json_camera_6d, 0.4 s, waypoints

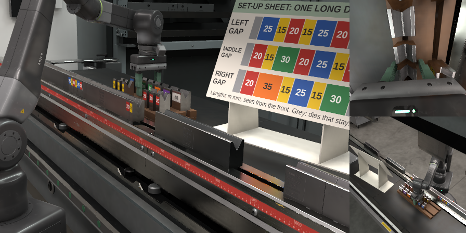R -88 -83 1463, -3 97 25, -83 12 -55, 55. Base. Camera 339, 3 -97 -25
{"arm": {"position": [-0.088, -0.083, 1.463], "rotation": [0.561, 0.228, -0.796, -0.827, 0.116, -0.550], "gripper": 0.055}, "base": [0.000, 0.000, 0.000]}

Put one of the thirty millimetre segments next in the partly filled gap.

{"arm": {"position": [-0.088, -0.084, 1.463], "rotation": [0.561, 0.228, -0.796, -0.827, 0.116, -0.550], "gripper": 0.000}, "base": [0.000, 0.000, 0.000]}
